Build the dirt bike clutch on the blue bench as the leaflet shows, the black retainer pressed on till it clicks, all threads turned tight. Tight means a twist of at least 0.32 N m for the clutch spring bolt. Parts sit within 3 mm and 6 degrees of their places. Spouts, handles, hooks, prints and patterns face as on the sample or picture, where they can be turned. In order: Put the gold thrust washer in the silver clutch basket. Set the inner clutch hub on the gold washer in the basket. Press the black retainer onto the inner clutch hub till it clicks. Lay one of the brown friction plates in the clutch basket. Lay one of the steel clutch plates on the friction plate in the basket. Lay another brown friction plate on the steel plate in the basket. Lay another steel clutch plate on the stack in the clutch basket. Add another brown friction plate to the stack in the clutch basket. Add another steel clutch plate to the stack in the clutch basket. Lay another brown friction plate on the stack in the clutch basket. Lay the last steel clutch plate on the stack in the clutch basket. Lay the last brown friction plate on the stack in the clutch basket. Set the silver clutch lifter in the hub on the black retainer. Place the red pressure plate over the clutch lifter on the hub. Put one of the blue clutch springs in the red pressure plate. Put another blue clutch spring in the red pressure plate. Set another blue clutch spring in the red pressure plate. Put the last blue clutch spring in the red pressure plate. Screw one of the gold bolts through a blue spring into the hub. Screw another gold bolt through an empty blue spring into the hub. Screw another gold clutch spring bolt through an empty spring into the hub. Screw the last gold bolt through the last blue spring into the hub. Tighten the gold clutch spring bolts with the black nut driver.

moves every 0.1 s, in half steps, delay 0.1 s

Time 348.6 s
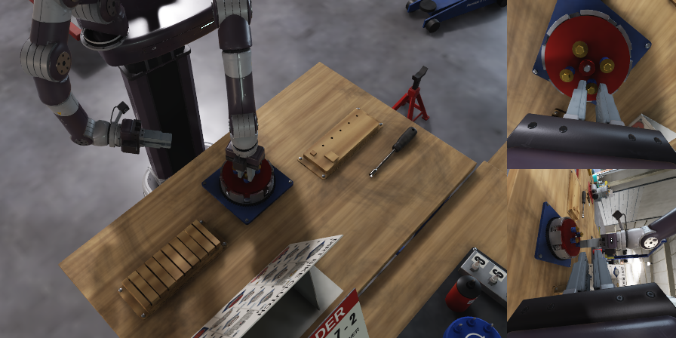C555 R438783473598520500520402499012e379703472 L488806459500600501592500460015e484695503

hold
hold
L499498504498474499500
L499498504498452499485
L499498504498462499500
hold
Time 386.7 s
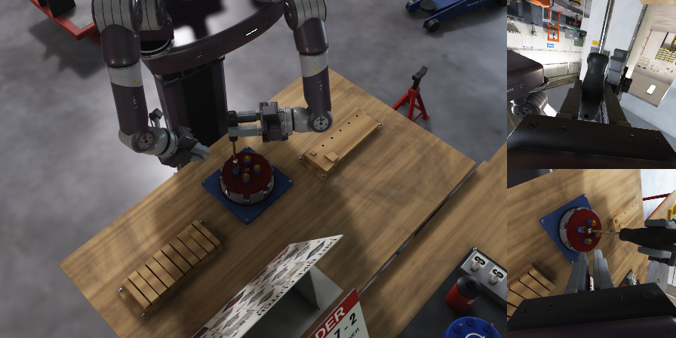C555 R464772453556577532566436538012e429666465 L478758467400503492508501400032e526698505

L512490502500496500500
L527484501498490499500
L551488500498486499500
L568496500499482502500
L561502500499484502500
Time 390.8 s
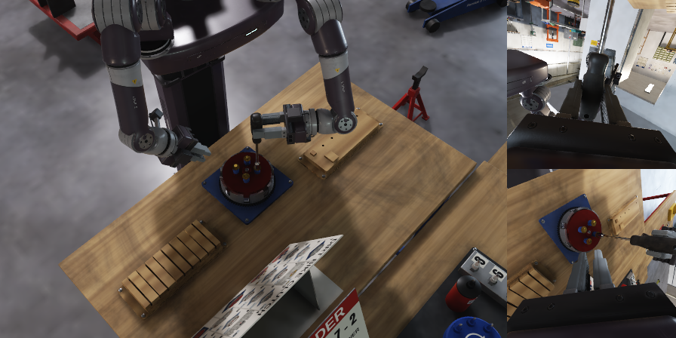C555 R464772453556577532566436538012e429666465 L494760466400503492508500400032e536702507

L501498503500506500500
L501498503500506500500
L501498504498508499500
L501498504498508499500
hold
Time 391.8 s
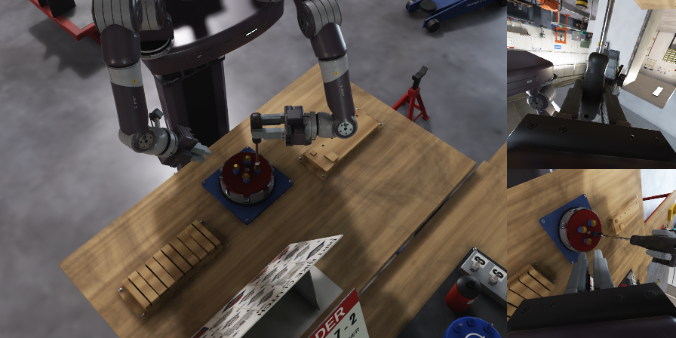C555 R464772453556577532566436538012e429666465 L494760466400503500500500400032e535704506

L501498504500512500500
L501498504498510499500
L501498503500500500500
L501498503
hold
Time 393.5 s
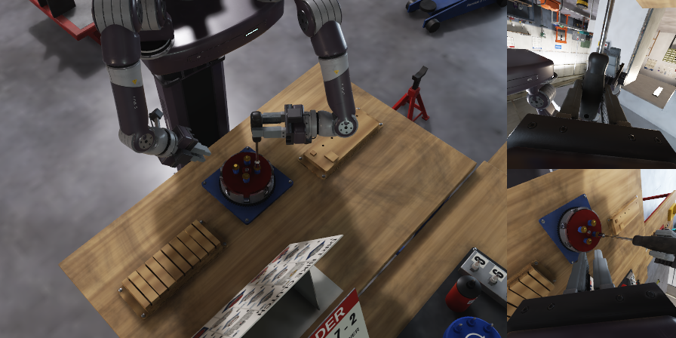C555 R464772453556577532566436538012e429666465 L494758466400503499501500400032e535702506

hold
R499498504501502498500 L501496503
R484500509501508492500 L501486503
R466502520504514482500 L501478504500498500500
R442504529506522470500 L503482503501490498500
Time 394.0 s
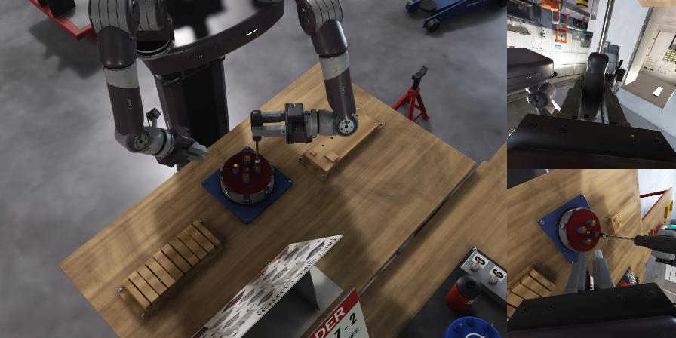C555 R461772455562572530564431534012e425667465 L494756466400503498502500400032e535700506

R424508535510530459500 L508492503503482497500
R417508537511534455500 L515496501506474496500
R418508535511534457500 L519498500506466494500
R416506535511534457500 L527498501510456491500
R418506535510532459500 L534496501513450492500
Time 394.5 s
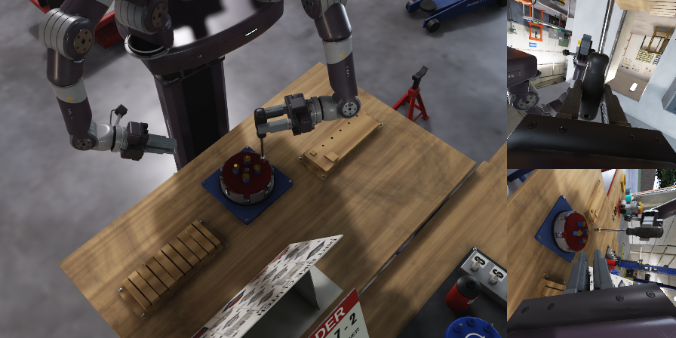C555 R438775463591539512538408509012e393685469 L498755465405509470530505405032e538690513

R432506532507526467500 L535496502515446494500
R452504524506518477500 L537498502515446494500
R475502512504508489500 L539498503515444494500
R492500504501502496500 L540498501516446497500
R502500501 L540498501515446499500
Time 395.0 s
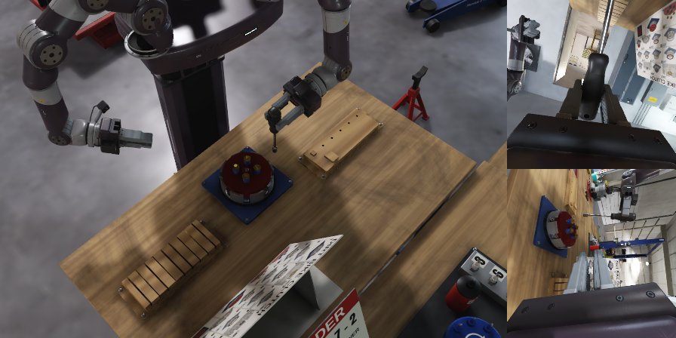C555 R426776467598520499520402501012e379697477 L508755466432520429574514434032e538677524

L539498503515444501500
L539498505514444503500
L540496507514444503500
L542498508513444505500
L542500508513444506500
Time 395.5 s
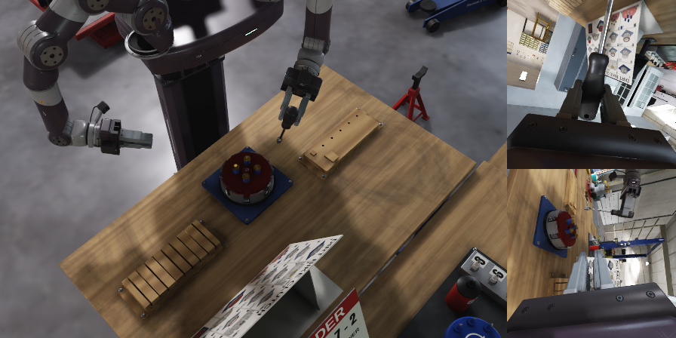C555 R426776467598520499520402500012e379697476 L519755467476531408596522482032e530669529

L542500508512444508500
L543502511512444508500
L544504513513444511500
L550506515514446513500
L568518523521452518500
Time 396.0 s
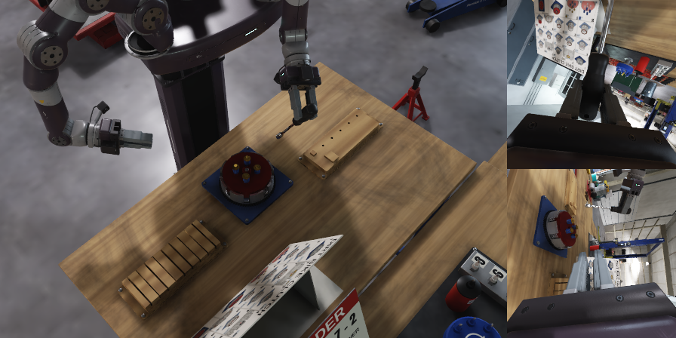C555 R426776467598520499520402500012e379697476 L531756471520543412589530535032e518663528

L586532532528456524500
L595542537530458529500
L593546536529460531500
L589546535529460531500
L587544536529458531500
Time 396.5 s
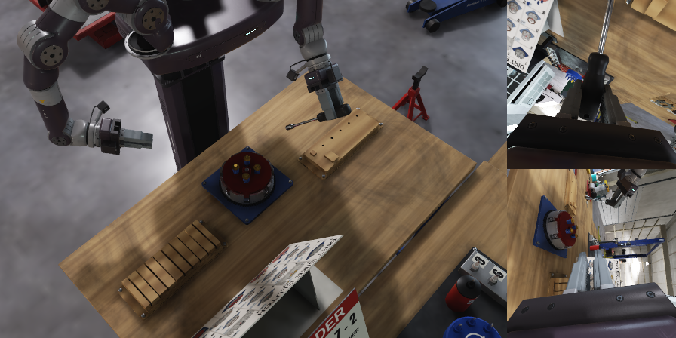C555 R427776467598520499520402500012e379697477 L555768481534571438559536573032e528659530

L587544536528458531500
L587544536526460530500
L586544538526458530500
L586546538526458530500
L585552536519454530500
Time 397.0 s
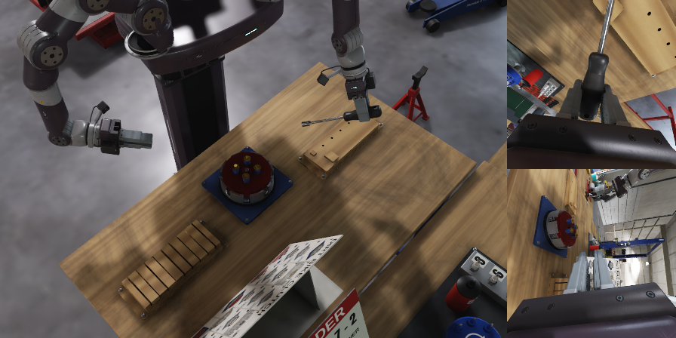C555 R426776467598520499520402500012e379697476 L577781491527592471516526595032e543664529

L586558534514450528500
L587564536511450525500
L587566536511450523500
L585570536512448521500
L583572535512448521500
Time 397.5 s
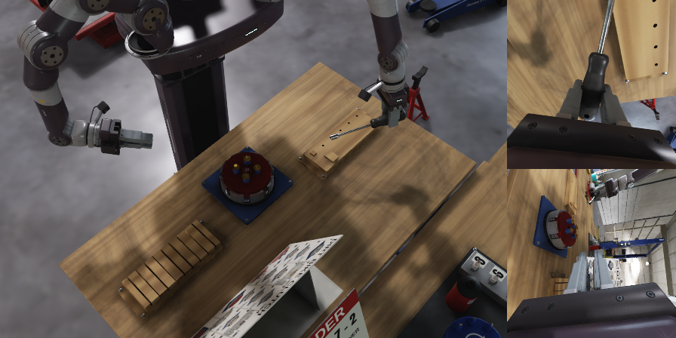C555 R427776467598520499520402500012e379697477 L598798501511599491465512593032e562683529

L578580531511450518500
L569586526511452517500
L549592519508456509500
L526588511502466501500
L511556506499480496500
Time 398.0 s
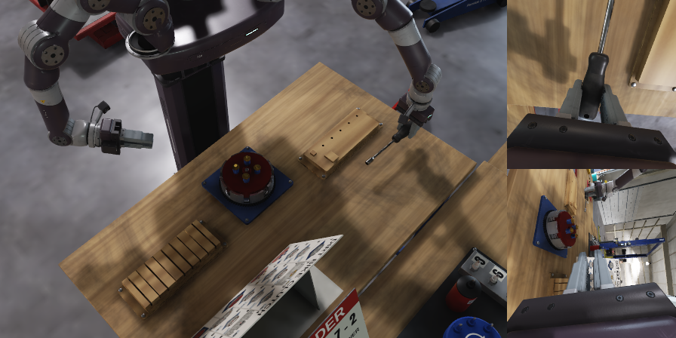C555 R427776467598521499521402500012e379697477 L613822507498600501430498571032e571715532

hold
hold
hold
hold
hold
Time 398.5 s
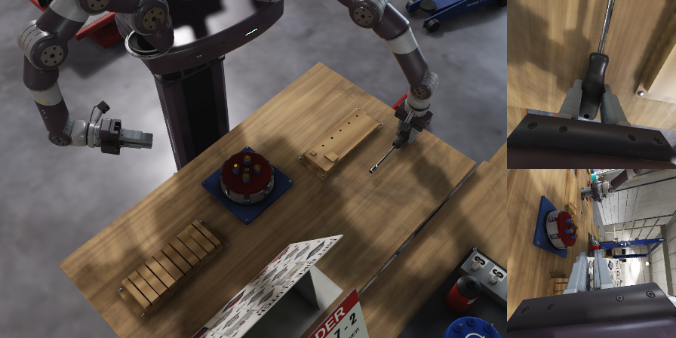C555 R427776467598520499520402500012e379697477 L613824507500600501427500569032e571718532

L502500501
L503498499
hold
L499498502
hold
hold
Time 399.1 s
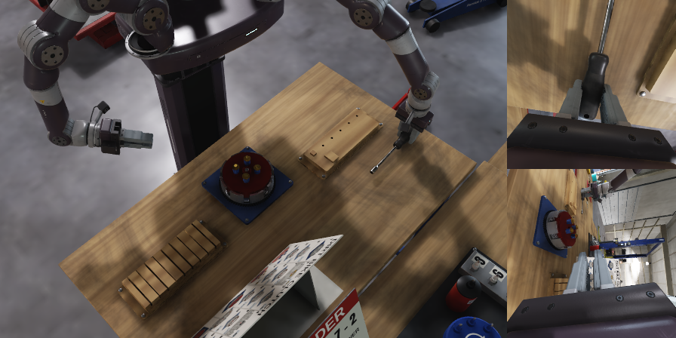C555 R427776467598520499520402500012e379697477 L613824506500600501428500569032e571718532

L499500502497500501500
L499504502497498501500
L499508502
L500510500
L497510501
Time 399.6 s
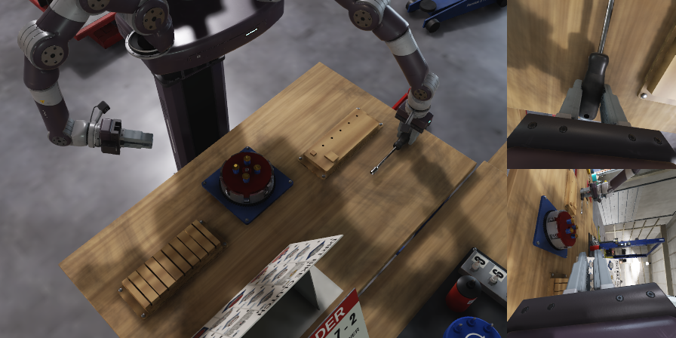C555 R427776467598520499520402500012e379697477 L614826506500600500427500568032e571721532

L497510501
L500508500
L499508502
L499508502
L499498502
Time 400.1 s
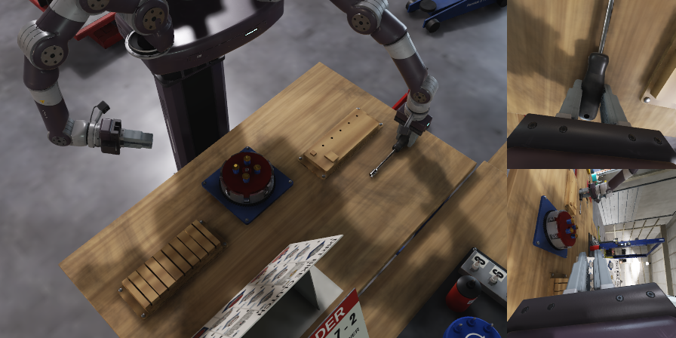C555 R426776467598520499520402500012e379697476 L613828506500600500427500568032e570724533

hold
hold
hold
hold
hold
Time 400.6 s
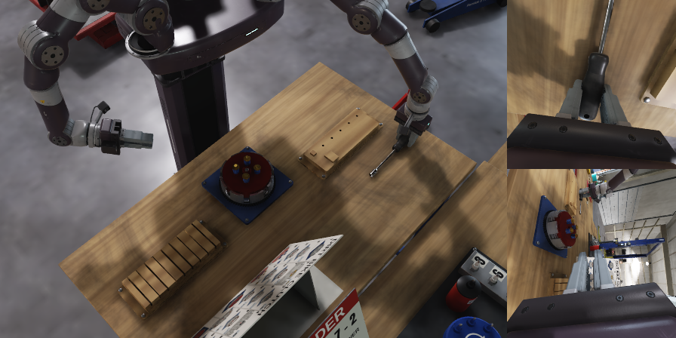C555 R427776467598520499520402500012e379697476 L613828506500600500427500568032e570723533

L499498502500500500516
hold
hold
hold
hold
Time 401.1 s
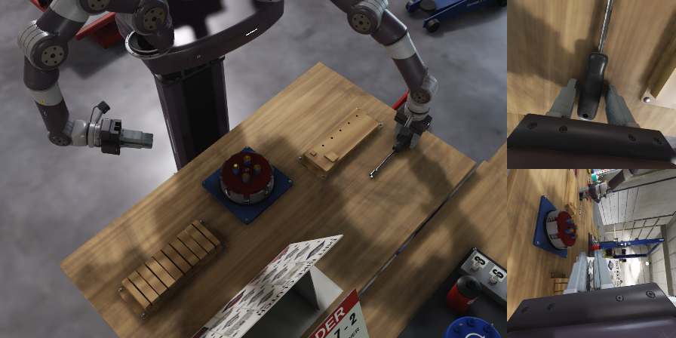C555 R427776467598520499520402500012e379697476 L613828506500600500427500568048e570723532

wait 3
L499498504
hold
hold
L497478501
L497454501
L499426502
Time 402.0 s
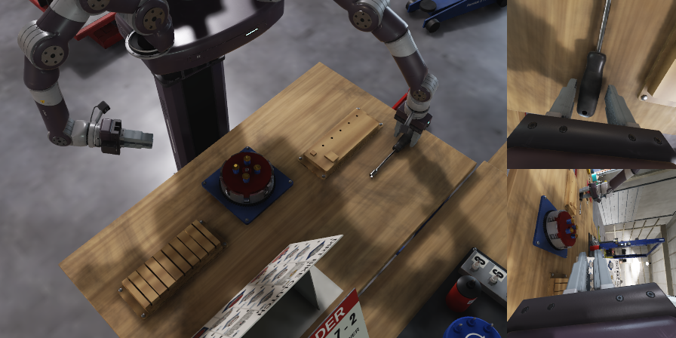C555 R427776467598520499520402500012e379697476 L613824506500600500427500568048e571717532

L499406502
L499396502
L499400502
L499418502
L499442502
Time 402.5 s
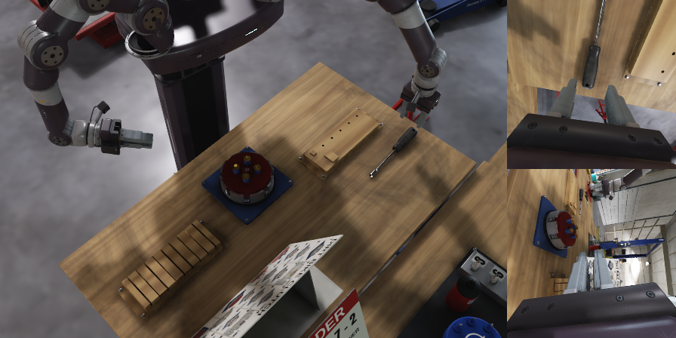C555 R427776467598520499520402500012e379697476 L613798506500600499427501568048e570693532

L499470502
hold
L499498504
hold
hold
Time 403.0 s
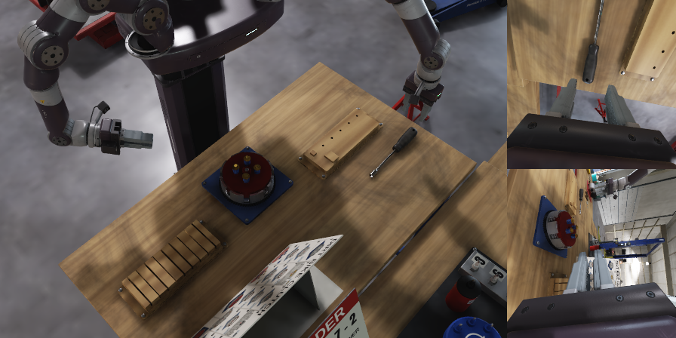C555 R427776467598520499520402500012e379697476 L613796506500600500427500568048e570690533

L499498502
hold
hold
hold
hold
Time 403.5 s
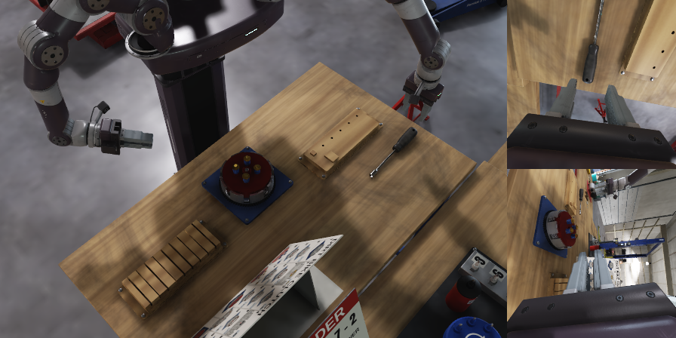C555 R427776467598520499520402500012e379697476 L613796506500600500427500568048e570690533

done
